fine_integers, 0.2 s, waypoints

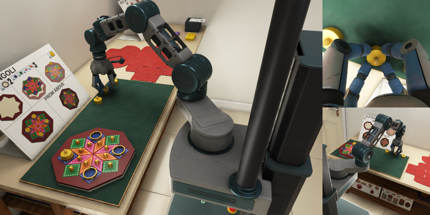R 608 -259 36, 0 0 -100, 34 94 0, 33, tips 0 -26 158, 26 0 158, 0 26 158, -26 0 158. Base. Camera 7 636 665, 27 -76 -59, -95 -31 -4
60809,-25944,3615,-5367,-30931,21,3293,0,-2573,15752,2585,0,15793,0,2619,15754,-2583,0,15767,0,0,0

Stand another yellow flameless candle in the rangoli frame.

60815,-25940,3586,-5365,-30931,22,1607,0,-1773,15352,1185,0,15193,0,1420,15154,-1183,0,15167,16,0,-2
